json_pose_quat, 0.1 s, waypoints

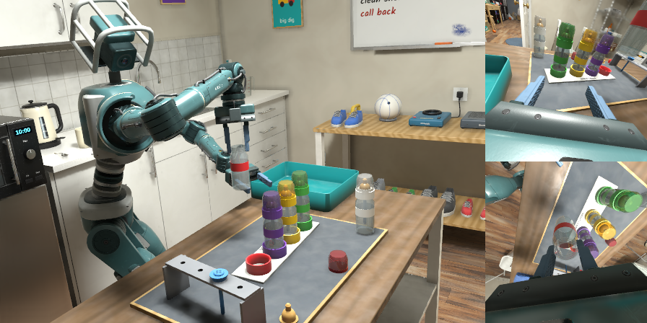R 339 -360 1093, -3 -17 -99, 98 -21 1, 40. L 432 -210 911, 31 -93 -19, -95 -32 2, 80. Base. Camera 51 -1553 1421, 23 93 -29, 96 -26 -8
{"right": {"position": [0.339, -0.360, 1.093], "rotation": [0.056, 0.775, 0.626, -0.063], "gripper": 0.040}, "left": {"position": [0.432, -0.210, 0.911], "rotation": [0.374, 0.631, -0.445, 0.513], "gripper": 0.080}, "base": [0.000, 0.000, 0.000]}

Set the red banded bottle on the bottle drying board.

{"right": {"position": [0.331, -0.358, 1.027], "rotation": [0.050, 0.779, 0.622, -0.064], "gripper": 0.037}, "left": {"position": [0.432, -0.211, 0.911]}}
